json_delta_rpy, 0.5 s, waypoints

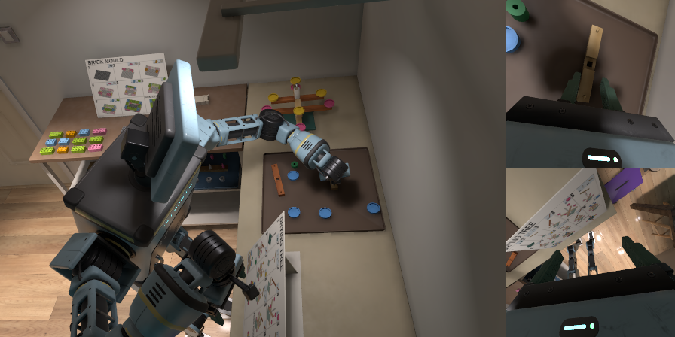R 431 -199 403, 0 0 -100, 0 -100 0, 110. L 491 513 58, -15 55 -82, 90 41 11, 37. Base. Camera 727 -471 1274, -35 56 -75, 91 39 -12

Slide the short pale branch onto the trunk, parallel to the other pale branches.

{"right": {"position": {"x": -0.2, "y": -0.2, "z": 0.2}}, "left": {"position": {"x": -0.2, "y": -1.4, "z": -38.0}, "rotation": {"roll": 0.0, "pitch": -0.1, "yaw": 0.0}}}
